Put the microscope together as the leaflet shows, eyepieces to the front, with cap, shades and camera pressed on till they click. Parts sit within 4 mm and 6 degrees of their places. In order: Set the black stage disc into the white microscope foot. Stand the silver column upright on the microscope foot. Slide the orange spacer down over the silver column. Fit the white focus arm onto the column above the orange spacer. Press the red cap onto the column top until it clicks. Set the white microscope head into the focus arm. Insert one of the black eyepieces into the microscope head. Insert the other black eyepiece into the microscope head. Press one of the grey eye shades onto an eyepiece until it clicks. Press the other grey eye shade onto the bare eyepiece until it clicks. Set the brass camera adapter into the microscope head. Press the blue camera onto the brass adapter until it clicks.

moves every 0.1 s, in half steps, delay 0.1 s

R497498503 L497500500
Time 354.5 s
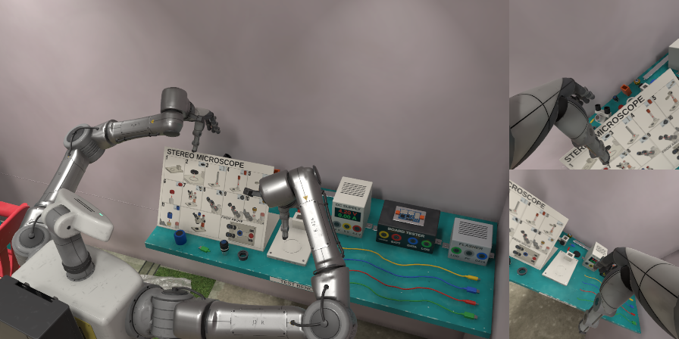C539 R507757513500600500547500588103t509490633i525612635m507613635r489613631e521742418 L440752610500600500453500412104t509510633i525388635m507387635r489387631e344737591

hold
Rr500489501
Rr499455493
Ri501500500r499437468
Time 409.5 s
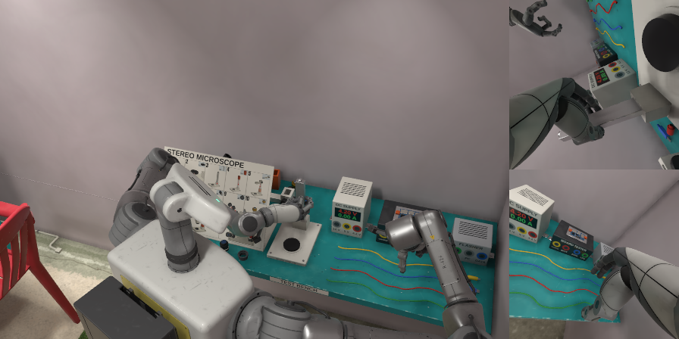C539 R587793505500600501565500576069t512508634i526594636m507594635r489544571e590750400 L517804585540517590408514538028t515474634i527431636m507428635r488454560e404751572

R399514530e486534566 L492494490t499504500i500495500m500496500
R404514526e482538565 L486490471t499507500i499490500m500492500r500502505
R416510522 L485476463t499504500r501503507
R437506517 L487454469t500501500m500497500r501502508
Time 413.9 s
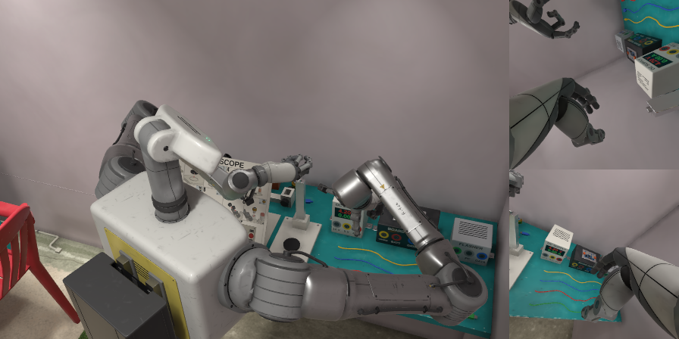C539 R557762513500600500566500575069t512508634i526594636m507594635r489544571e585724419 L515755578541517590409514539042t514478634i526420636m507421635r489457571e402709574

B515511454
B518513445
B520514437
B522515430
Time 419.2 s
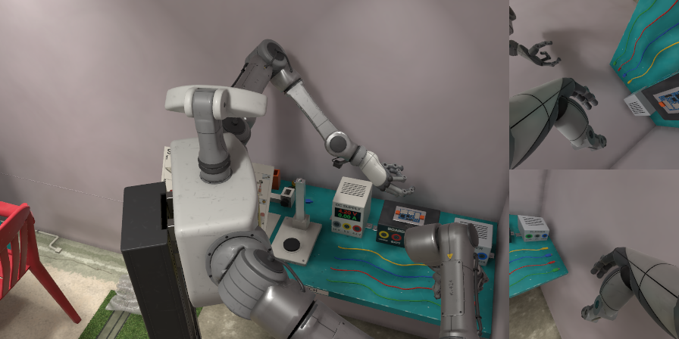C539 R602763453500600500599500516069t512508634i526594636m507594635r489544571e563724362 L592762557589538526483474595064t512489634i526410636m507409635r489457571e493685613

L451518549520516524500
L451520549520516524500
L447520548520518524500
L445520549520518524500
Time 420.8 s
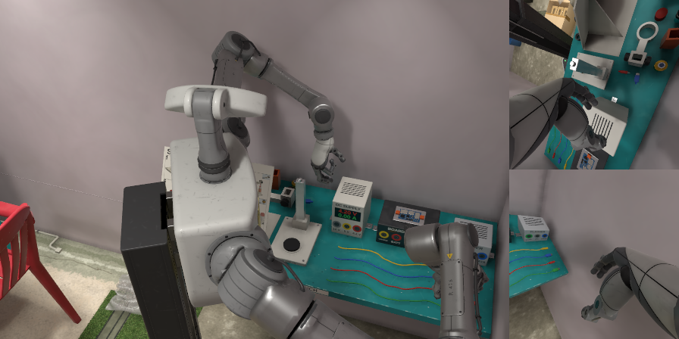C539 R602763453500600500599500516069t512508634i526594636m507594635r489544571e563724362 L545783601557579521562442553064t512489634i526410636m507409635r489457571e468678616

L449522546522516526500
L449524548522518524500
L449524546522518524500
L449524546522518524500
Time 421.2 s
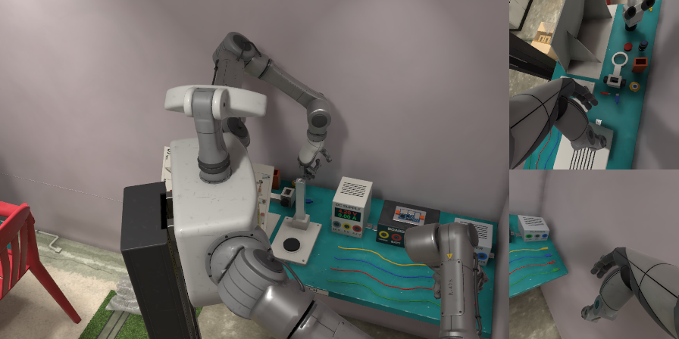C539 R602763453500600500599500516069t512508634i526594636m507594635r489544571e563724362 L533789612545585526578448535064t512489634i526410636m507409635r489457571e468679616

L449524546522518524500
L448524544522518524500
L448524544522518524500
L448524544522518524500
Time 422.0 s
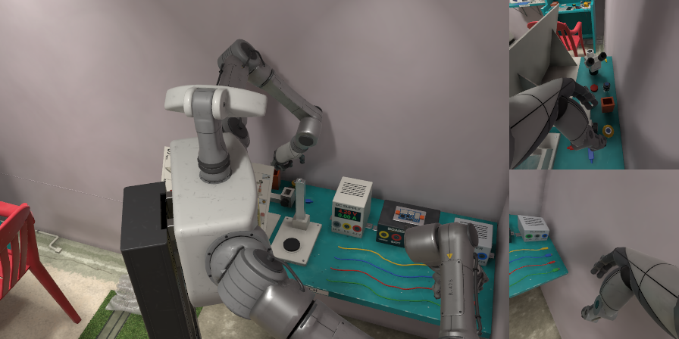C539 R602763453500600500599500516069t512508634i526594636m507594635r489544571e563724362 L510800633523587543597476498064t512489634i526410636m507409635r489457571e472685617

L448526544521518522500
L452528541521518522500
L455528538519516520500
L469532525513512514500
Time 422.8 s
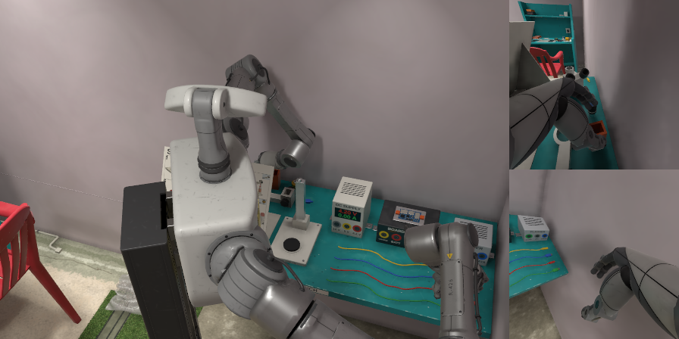C539 R602763453500600500599500516069t512508634i526594636m507594635r489544571e563724362 L495812647513582556598500478064t512489634i526410636m507409635r489457571e477698616

L499508496
hold
L498500498
hold
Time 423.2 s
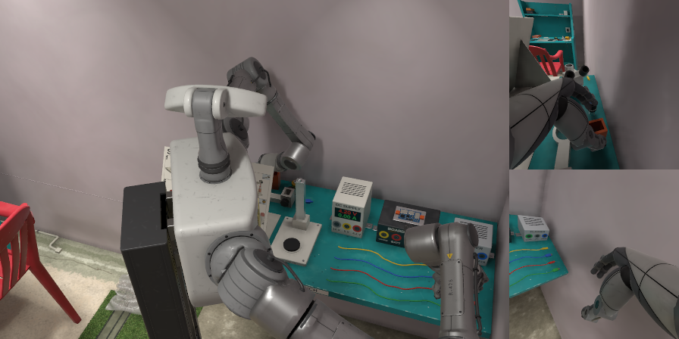C539 R602763453500600500599500516069t512508634i526594636m507594635r489544571e563724362 L495814647513582556598500478064t512489634i526410636m507409635r489457571e477700616

hold
L500496498
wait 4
L499498496
hold
hold
hold
L499510496502502500500t501496500i500502500m500503500
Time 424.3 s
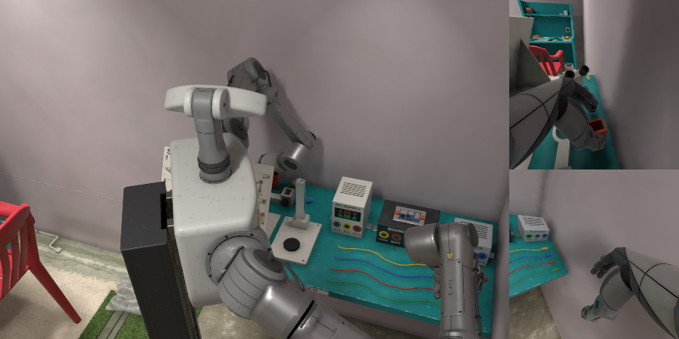C539 R602763453500600500599500516069t512508634i526594636m507594635r489544571e563724362 L495815646513582556598500478064t512489634i526410636m507409635r489457571e478700616

L499524496t501494500i500504500m500505500
L499536496m500505500
L500540498t501496500i500505500m500505500
L500538498t501496500i500505500m500505500
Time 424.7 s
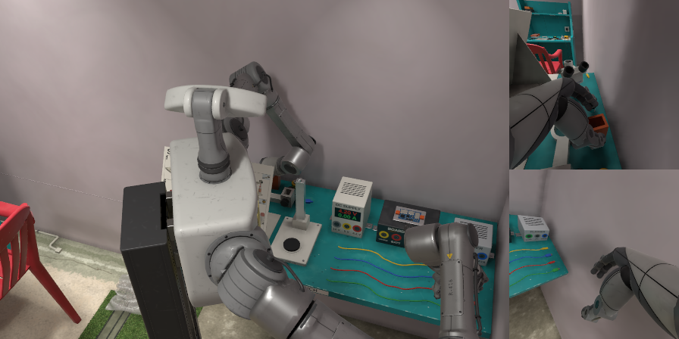C539 R602763453500600500599500516069t512508634i526594636m507594635r489544571e563724362 L496820646513581557597500477055t513484634i526413636m507413636r489457571e479704615

L498534498i500506500m500505500
L497526497t501496500i500506500m500505500e519526492
L497516497t501496500i500506500m500505500
L500506498t501496500i500507500m500505500
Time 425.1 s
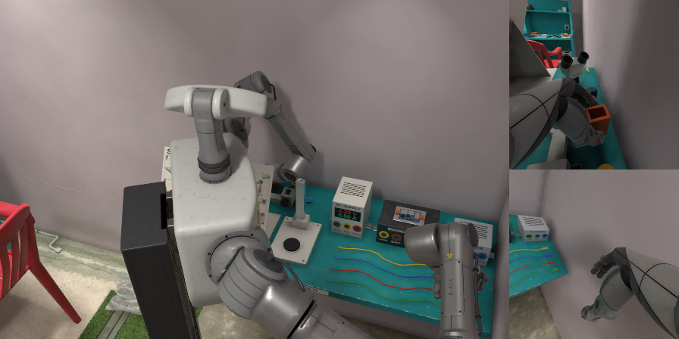C539 R602763453500600500599500516069t512508634i526594636m507594635r489544571e563724362 L495828646513581557597500477045t513480634i526419636m507419635r489457571e482711614

L498500498500500502500t501496500i500507500m500505500
Lt501496500i500507500m500505500
Lt501496500i500507500m500505500
Lt501496500m500505500
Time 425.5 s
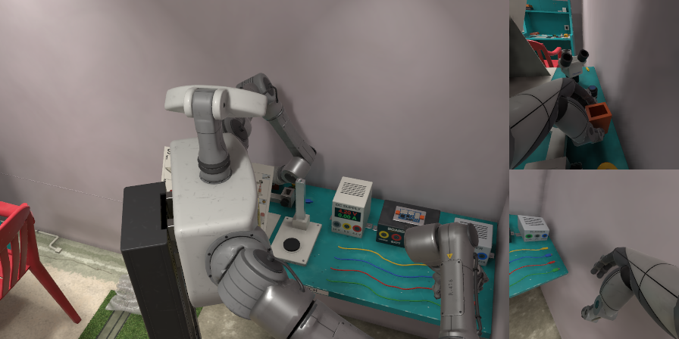C539 R602763453500600500599500516069t512508634i526594636m507594635r489544571e563724362 L495829646513581557597501477033t514476634i526427636m507425636r489457571e483712613

Lt500501500i499501499m500505500
Lt500498500i499504499m500501500
Lt501489498i499508498m500504498r500500499
Lt502479495i499512497m500507497r500500497
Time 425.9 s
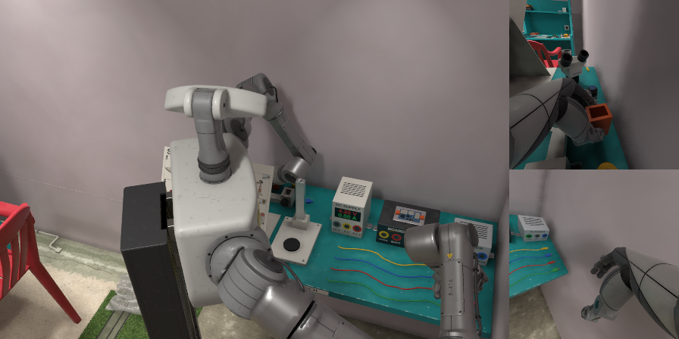C539 R602763453500600500599500516069t512508634i526594636m507594635r489544571e563724362 L495829646513581557597501477031t514477635i526430636m507429636r489457571e483712613

Lt503474493i498514496m500510496
Lt502475493r500500497
Lt502475493i497514496m499511496r500500497
L499494496t502475493r500500497
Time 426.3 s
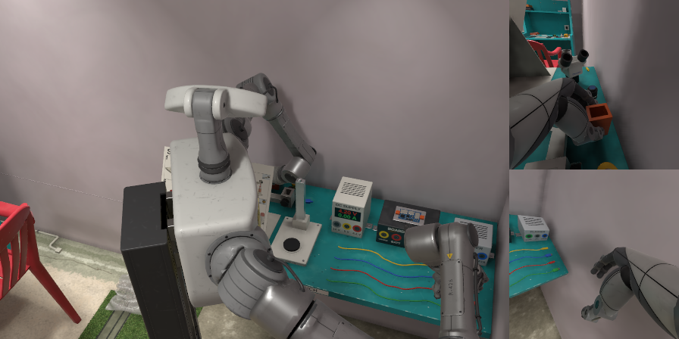C539 R602763453500600500599500516069t512508634i526594636m507594635r489544571e563725362 L495829646513581557597500477028t514474634i526431636m507430635r489457568e483712613

L499476496t502475493r500500497
L499456496t502475493r500499497
L502442489502492500500t502475493m500510496r500499497
L506436478502482500500t502475493r500499497
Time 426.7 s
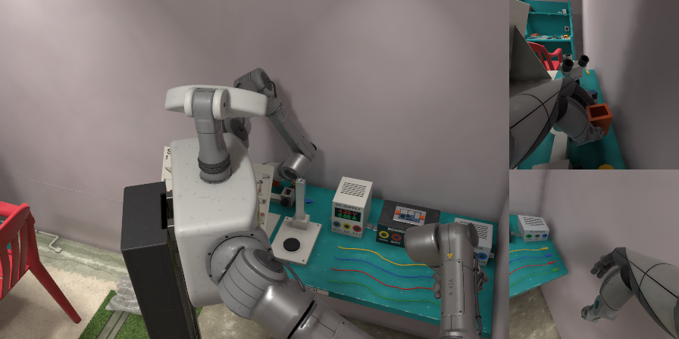C539 R602763453500600500599500516069t512508634i526594636m507594635r489544571e563724362 L496823646512581557598501478027t514474634i526431636m507430635r489456564e482708614

L512432469500472500500t502475493
L516426462500466500500t502475493m499510496r500499498
L518424459500464500500t502475493
L518424459500464500500t502475493r500499499
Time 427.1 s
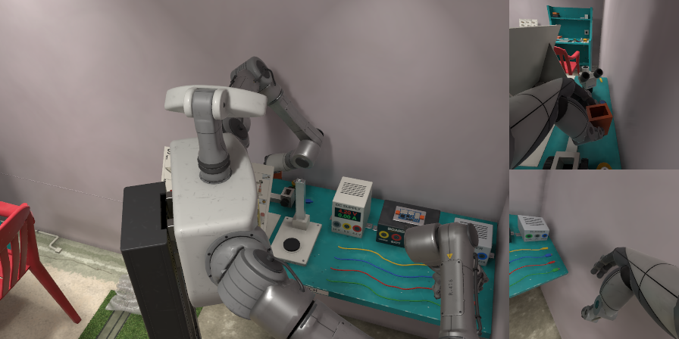C539 R602763453500600500599500516069t512508634i526594636m507594635r489544571e563725362 L498808639500581559600500499027t514474634i526431636m507430635r489455561e480699616

L515424458500462500500t502475493r500499499
L515424458500462500500t502475493
L516426460500462500500t502475493
L516426460500462500500t502475493
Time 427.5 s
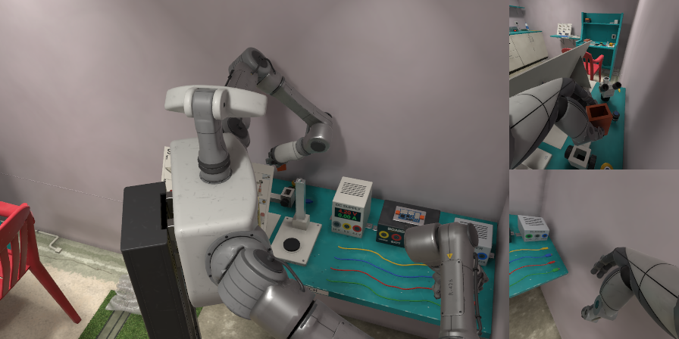C539 R602763453500600500599500516069t512508634i526594636m507594635r489544571e563724362 L501792630485581556597500526027t514474634i526431636m507430635r489454560e479692616

L516424460500462500500t502475493
L516426460500462500500t501475493
L517430457500462500500t501475493
L518436453500462502500t501475493
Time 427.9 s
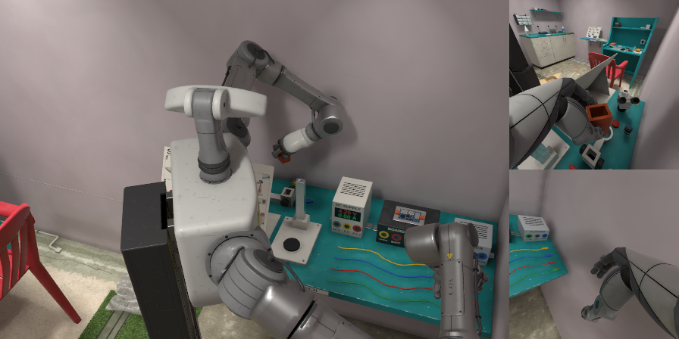C539 R602763453500600500599500516069t512508634i526594636m507594635r489544571e563724362 L504776621470581550586500552027t514474634i526431636m507430635r489454560e478686616

L520444449500462502500t501475493
L523452444500462500500t501475493e512490497
L523464438500464500500t501475493
L524474431500464500500t501475493
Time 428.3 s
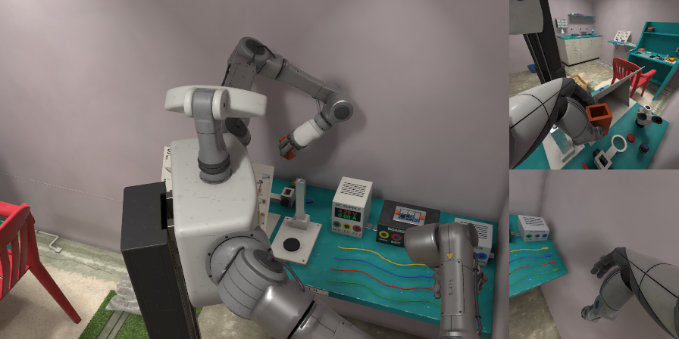C539 R602763453500600500599500516069t512508634i526594636m507594635r489544571e563725362 L509765610458581540568500573027t514474634i526431636m507430635r489454560e479683616

L527482425500462500500t501475493
L528490422500462500500t501475493i499514496
L527496427500464500500t501475493
L522502434500468500500t501475493
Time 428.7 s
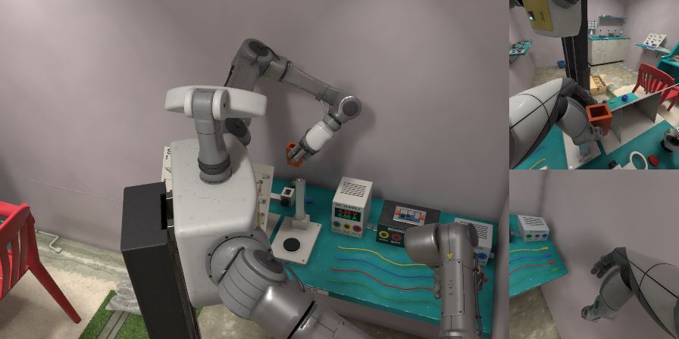C539 R602763453500600500599500516069t512508634i526594636m507594635r489544571e563725362 L514761594448581527546500589027t514474634i526431636m507430635r489454560e482685615

L514516452500478498500t501475493i497513496
L506526472500488498500t501475493
L501526487t501475493
L501520494t501475493
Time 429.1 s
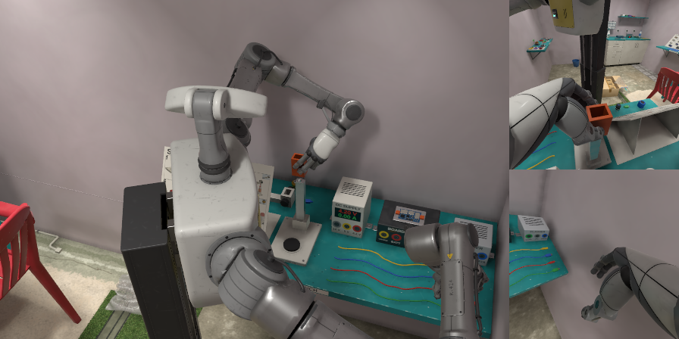C539 R602763453500600500599500516069t512508634i526594636m507594635r489544571e563725362 L517765585445581520534499594027t514474634i526431636m507430635r489454560e484688615

L499514496t501475493
L498508498500498500500t501475493
L498502498t501475493
Lt500475493
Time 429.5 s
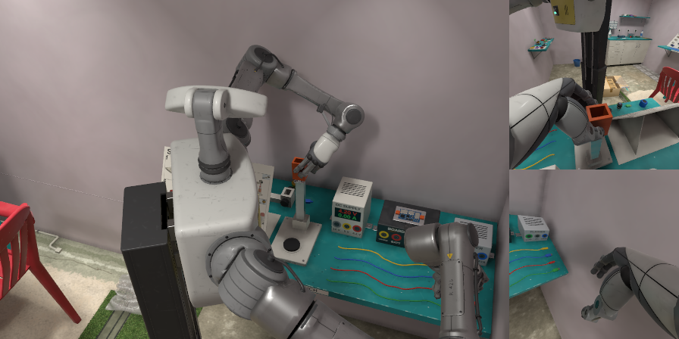C539 R602763453500600500599500516069t512508634i526594636m507594635r489544571e563725362 L518769585445581520533500594027t514474634i526431636m507430635r489454560e485690615

Lt500475493
Lt500475493
Lt500475493
Lt500475493
Lt500475493
Lt500475493
L500500498500500502500t500475493
L500500498499500504500t500475493
L500500498t500475493
L498500498t500475493
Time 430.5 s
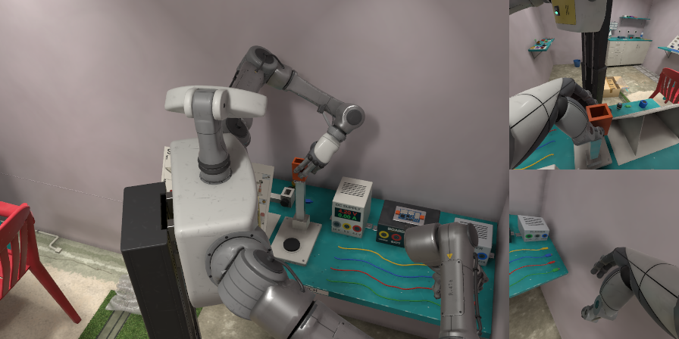C539 R602763453500600500599500516069t512508634i526594636m507594635r489544571e563725362 L518769585444580519533501594027t514475634i526431636m507430635r489454560e485691615

L498500498t500475493
L498500498t500475493
L499502496t500475493
L499504496t500475493
